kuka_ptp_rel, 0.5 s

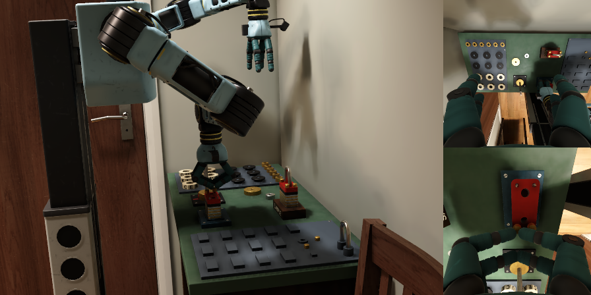R joints 54 7 -99 101 51 -85 -81, 266 62 872, 0 0 -100, -100 0 0, 2, tips 19 -9 109, 19 9 109, -19 6 107, -19 -6 107. L joints 110 55 -94 108 -75 98 -36, 442 216 1193, 0 0 -100, 0 -100 0, 112, tips 19 66 131, 19 -66 131, -19 -66 131, -19 66 131. Torso joints 814. Base. Camera 99 -1387 1305, 13 97 -21, 99 -14 -5

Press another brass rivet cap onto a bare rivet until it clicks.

R: PTP_REL {A1 -0.81, A2 -0.43, A3 -0.74, A4 -2.03, A5 -0.70, A6 1.44, A7 -0.71}
R: GRIP(0.0)
L: PTP_REL {A1 -0.08, A2 -0.09, A3 -0.04, A4 -0.40, A5 -0.04, A6 0.00, A7 -0.31}
